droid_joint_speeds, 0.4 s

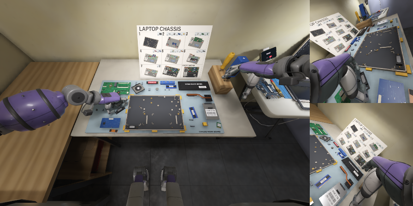R joints 59 94 -45 123 77 -44 17, 429 -334 206, 0 0 -100, 94 33 0, 96, tips 15 -12 123, 21 106 124, 4 106 125, -13 107 122. L joints 58 66 -64 108 79 -37 -17, 411 200 26, -10 -8 -99, -64 77 0, 28, tips 16 -17 107, 16 -77 108, 6 -43 74, -10 -40 66. Torso joints 438. Base. Head 0 60. Camera 150 0 544, 50 0 -87, 0 -100 0

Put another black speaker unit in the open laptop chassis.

[0.00, 0.00, 0.00, 0.00, 0.00, 0.00, 0.00, 0.00, 0.000, 0.000, 0.000, 0.000, 0.000, 0.000, 0.000, 0.000, 0.000, 0.000, 0.000, 0.000, -0.04, -0.05, -0.02, -0.08, 0.00, 0.05, -0.06, 0.70, 0.000, 0.000, 0.000, 0.000, 0.000, 0.000, 0.000, 0.000, 0.000, 0.000, 0.000, 0.000, 0.000, 0.000, 0.000, 0.000, 0.00, 0.00]
